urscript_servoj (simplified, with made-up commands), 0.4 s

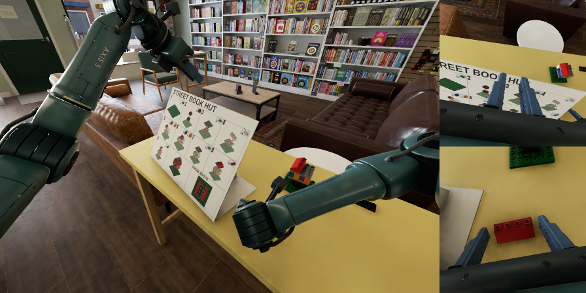R joints 91 23 -112 124 -135 100 131, 429 -114 28, 62 -30 -72, -43 -90 0, 81. L joints 87 16 -36 67 -114 91 -7, 640 84 342, 50 -50 -71, -72 -70 -1, 22. Torso joints 265. Base. Camera 118 2 453, 84 2 -55, 3 -100 0
right: servoj([1.5921, 0.3962, -1.9616, 2.1589, -2.3550, 1.7446, 2.2900])
right: rq_move(68)
left: servoj([1.5210, 0.2815, -0.6337, 1.1697, -1.9951, 1.5858, -0.1215])
left: rq_move(203)
set_torso([0.265])
set_base([0.000, 0.000, 0.0000])

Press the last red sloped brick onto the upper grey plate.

right: servoj([1.5747, 0.3940, -1.9756, 2.1490, -2.3762, 1.7363, 2.2965])
left: servoj([1.5216, 0.2815, -0.6337, 1.1687, -1.9951, 1.5862, -0.1217])
